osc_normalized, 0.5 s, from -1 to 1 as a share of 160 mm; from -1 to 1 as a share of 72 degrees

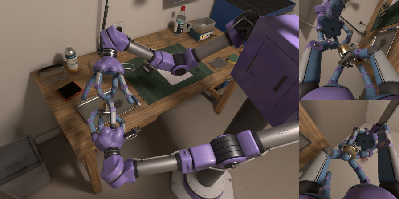R 714 -177 291, 25 72 -65, 60 40 69, 4, tips 0 -12 164, 123 0 175, -1 12 164, -115 0 177. L 727 -128 255, -3 -100 0, -95 3 -32, 38, tips 0 27 176, 60 0 179, -3 -31 179, -59 0 178. Camera 782 438 993, -27 -61 -75, -95 30 10

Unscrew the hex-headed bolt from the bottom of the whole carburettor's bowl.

[-0.005, -0.010, 0.004, -0.013, -0.046, 0.039, 1.00, 0.000, 0.000, 0.000, 0.000, 0.000, 0.000, 0.000, 0.000, 0.000, 0.000, 0.000, 0.000, 0.000, 0.000, 0.000, 0.000, 0.000, 0.000, 0.76, 0.000, 0.000, 0.000, 0.000, 0.000, 0.000, 0.000, 0.000, 0.000, 0.000, 0.000, 0.000]
